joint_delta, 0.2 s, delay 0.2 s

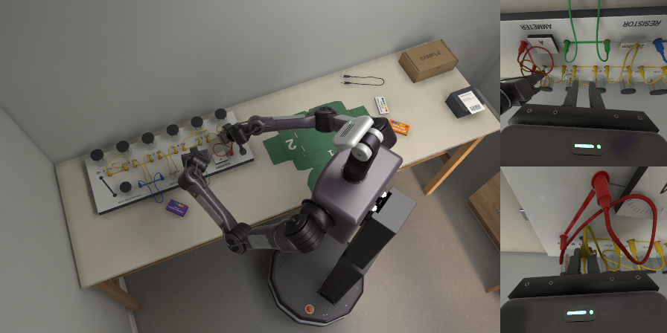R joints 48 15 -61 68 -25 -65 93, 681 -76 931, 62 -17 -77, 25 97 0, 11. L joints 37 18 -16 76 -64 -45 45, 673 119 1015, 51 -39 -77, 60 80 0, 20. Torso joints 838. Base. Camera -57 656 2612, 28 -35 -89, -78 -62 0

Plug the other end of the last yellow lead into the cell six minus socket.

R500498488488514511498495 L501500500499500500499499 B500500500
